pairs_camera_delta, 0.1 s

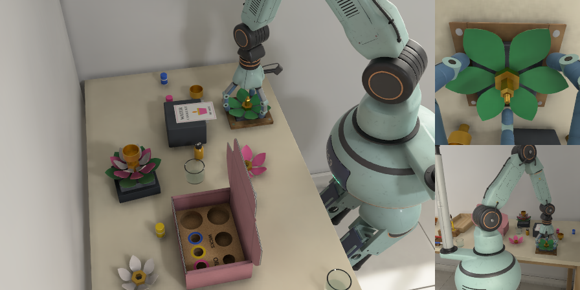R 90 -125 1509, 0 70 71, -30 68 -67, 104, tips 0 -59 147, 52 30 146, -52 30 146. Base. Camera 1830, 1 -70 -72

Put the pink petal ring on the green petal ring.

position x=+0 y=+0 z=+0 grip=-2 thumb thumb_x=+0 thumb_y=-2 thumb_z=+0 index index_x=-2 index_y=-1 index_z=+0 middle middle_x=+1 middle_y=+0 middle_z=+0 | base forward=+0 left=+0 turn_left=+0.0
